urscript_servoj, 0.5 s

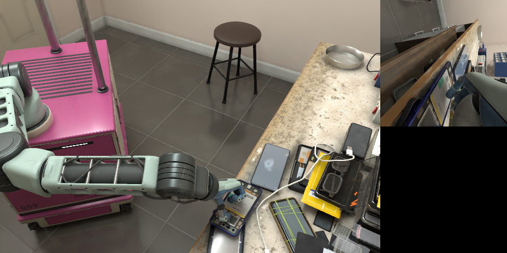R joints -8 82 94 62 -65 53 -82, 903 547 20, 49 37 -79, -68 73 -8, 30, tips 13 10 91, 13 69 91, 5 37 62, -8 34 55, -18 33 50. Camera 1274 347 698, -70 17 -69, 23 97 0
servoj([-0.1408, 1.4253, 1.6347, 1.0742, -1.1379, 0.9335, -1.4339])
rq_move(159)
set_thumb([0.013, 0.010, 0.091])
set_index([0.013, 0.069, 0.091])
set_middle([0.005, 0.037, 0.062])
set_ring([-0.008, 0.034, 0.055])
set_little([-0.018, 0.033, 0.050])

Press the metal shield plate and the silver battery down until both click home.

servoj([-0.1356, 1.4546, 1.6441, 1.0702, -1.1215, 0.9147, -1.4513])
set_thumb([0.012, 0.010, 0.091])
set_little([-0.018, 0.033, 0.049])
